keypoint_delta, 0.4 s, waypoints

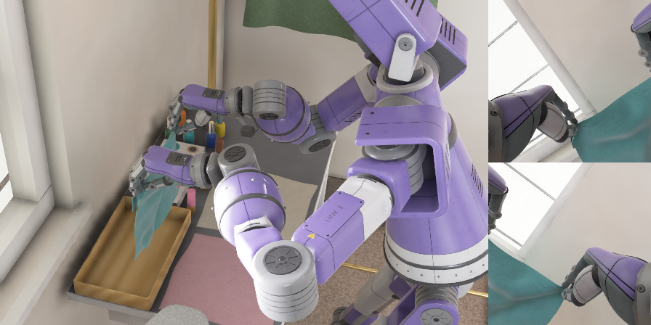R -107 964 1304, -56 82 14, -79 -58 21, 0, tips 16 34 124, 21 49 125, 4 47 125, -13 47 121. L -157 964 1111, -56 82 15, 79 57 -21, 0, tips 18 -37 124, 22 -50 126, 4 -45 124, -13 -47 122. Base. Camera 1281, 3 63 78, 100 -4 0

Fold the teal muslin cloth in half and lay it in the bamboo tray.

R464503509507504498506505498t501513496i498491496m501495498r500500500 L465503509504504497504505497t499488496i498510496m500503498r500500500 B500500500
